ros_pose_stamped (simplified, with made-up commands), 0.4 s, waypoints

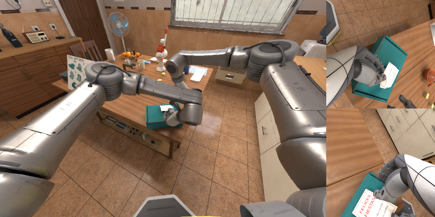R 674 -134 147, 3 37 -93, 3 -93 -37, 32, tips 15 27 134, 26 75 135, 7 75 135, -11 43 72. L 582 -81 132, 95 -4 -32, 25 -55 80, 0, tips 18 -47 133, 25 -66 134, 6 -54 135, -11 -47 60. Base. Head -5 44. Camera 138 -8 594, 71 -6 -70, -8 -100 0
right_pose: {position: {x: 0.6736, y: -0.1345, z: 0.1471}, orientation: {x: -0.982, y: -0.011, z: -0.016, w: 0.189}}
right_gripper: {position: 0.0323}
right_thumb: {thumb_x: 0.0146, thumb_y: 0.0266, thumb_z: 0.1341}
right_index: {index_x: 0.0259, index_y: 0.0750, index_z: 0.1352}
right_middle: {middle_x: 0.0068, middle_y: 0.0753, middle_z: 0.1350}
right_ring: {ring_x: -0.0111, ring_y: 0.0434, ring_z: 0.0717}
left_pose: {position: {x: 0.5818, y: -0.0808, z: 0.1316}, orientation: {x: 0.720, y: 0.376, z: 0.504, w: 0.292}}
left_gripper: {position: 0.0000}
left_thumb: {thumb_x: 0.0180, thumb_y: -0.0468, thumb_z: 0.1333}
left_index: {index_x: 0.0255, index_y: -0.0664, index_z: 0.1343}
left_middle: {middle_x: 0.0064, middle_y: -0.0537, middle_z: 0.1351}
left_ring: {ring_x: -0.0115, ring_y: -0.0471, ring_z: 0.0601}
base: {forward: 0.0000, left: 0.0000, turn_left: 0.000}
head: {pan: -0.085, tilt: 0.775}

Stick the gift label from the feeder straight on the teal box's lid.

right_pose: {position: {x: 0.6740, y: -0.1067, z: 0.1397}, orientation: {x: -0.996, y: -0.016, z: -0.009, w: 0.086}}
right_gripper: {position: 0.0340}
right_thumb: {thumb_x: 0.0149, thumb_y: 0.0255, thumb_z: 0.1341}
right_index: {index_x: 0.0259, index_y: 0.0757, index_z: 0.1352}
right_middle: {middle_x: 0.0068, middle_y: 0.0761, middle_z: 0.1349}
right_ring: {ring_x: -0.0111, ring_y: 0.0434, ring_z: 0.0718}
left_pose: {position: {x: 0.5803, y: -0.0809, z: 0.1220}, orientation: {x: 0.721, y: 0.376, z: 0.504, w: 0.293}}
left_thumb: {thumb_x: 0.0150, thumb_y: -0.0538, thumb_z: 0.1310}
left_index: {index_x: 0.0252, index_y: -0.0650, index_z: 0.1344}
left_middle: {middle_x: 0.0055, middle_y: -0.0467, middle_z: 0.1311}
left_ring: {ring_x: -0.0115, ring_y: -0.0472, ring_z: 0.0601}
base: {forward: 0.0001, left: 0.0000, turn_left: 0.000}
